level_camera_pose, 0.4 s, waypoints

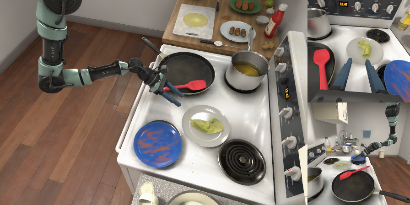R 113 705 509, 77 58 -26, -32 0 -95, 40. Camera 804, 0 82 57, 100 0 0
R528676377577558474468500405040

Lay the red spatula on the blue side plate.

R504682398580559513516500401040
